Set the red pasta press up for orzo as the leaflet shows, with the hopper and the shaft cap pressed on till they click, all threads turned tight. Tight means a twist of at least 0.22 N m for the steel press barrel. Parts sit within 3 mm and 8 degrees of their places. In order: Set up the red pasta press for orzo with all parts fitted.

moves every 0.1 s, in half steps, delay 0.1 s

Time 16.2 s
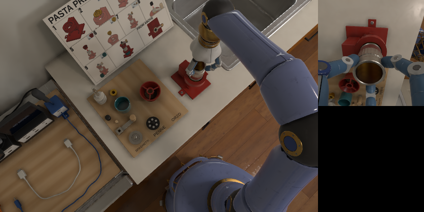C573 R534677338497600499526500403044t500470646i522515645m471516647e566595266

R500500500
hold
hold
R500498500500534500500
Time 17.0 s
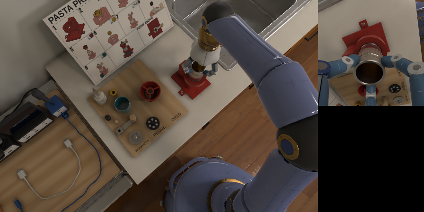C573 R534678337497600502464500407044t500470646i522514645m471517647e563593263

R497500497500618500500
R497500500500618500500t499530486i476484486m535472475
R497500500500618500500
R497500500500618500500
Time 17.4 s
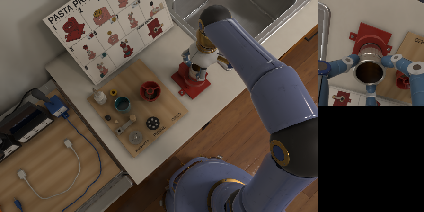C573 R533678337499600503406500467044t500470646i522514645m471517647e560593261

R497500503500618500500
R497500503501618501500
R497500503501618501500
R499500504500618500500t499530486i476485487
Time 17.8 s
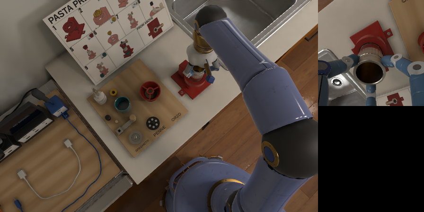C573 R532678337502600503419500559044t500470646i523514645m471517647e556593261

R499500504500618500500
R500500506500618500500
R502500504500616500500
R502500504500616500500t499530486i477485488m535471474
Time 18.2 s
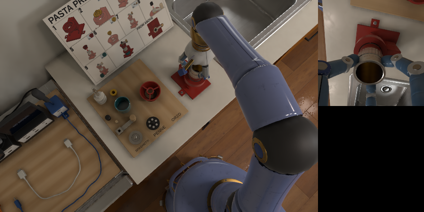C573 R532678338503600500481501598044t500470646i523514645m471517647e553594263

R503500506501618499500
R504500504501618499500
R504500504500618500500
R506500503500616500500
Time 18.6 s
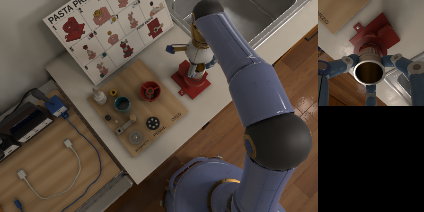C573 R532678338502600497563501578044t500470646i523514645m472516647e550595264

R504500501500616500500t499530485i478486488m534471474
R504500501500618500500e497502500
R506500500499618499500
R504500498499616499500
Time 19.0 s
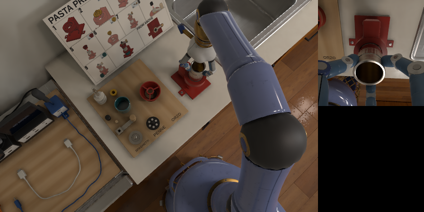C573 R533678339499600496600501493044t500469646i523513645m471516646e549595264

R504500498501616499500t499531485i479487489
R504500498501618499500t499530486m534471475
R503500497500618500500t499530486
R503500497499618501500t499530486i480487490
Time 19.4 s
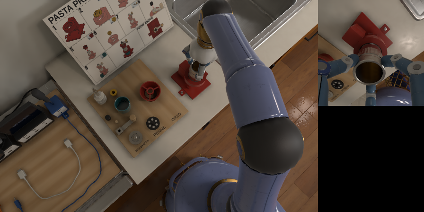C573 R534678338497600499560501420044t500469646i523514645m471516646e547594262

R503502497499612501500t499523490i484490493m529480484
R501504499499586499500t500508497i494496498m510491496e452506490
R501502499499556499500t500499500i501500500m499500500e418518489
R500502500499542499500t500499500i501501500m499500500e403528489
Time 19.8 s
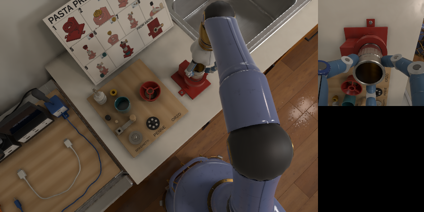C573 R534679338496600500511500401046t500468646i523514645m470517647e538596260

R500500500500536500500t500498500i502501500m499500500e405536493
R499500501501524499500t500498500i502501500m499500500e428532495
R497500500501506499500t500496500i503502500m497500500e459520500
R500500500499474499500t500498500e483510503
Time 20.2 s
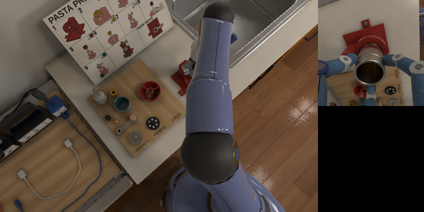C573 R534679338496600501493501400052t500465646i526515646m468519647e524601258

R500502500499440499500
R499502501500412497500t500499500i504502501m501500500
R500502500500394497500i504502501
R499502499501384499500
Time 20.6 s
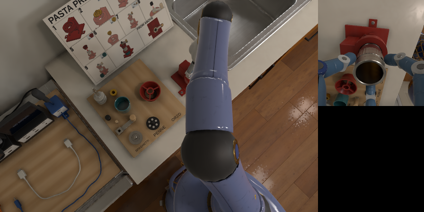C573 R534679338498600499558500419057t500463646i530518646m467519647e527600260

R497502500501384499500i502501500
R499502501501384499500i502500500
R497504500501382499500
R497504500501382499500
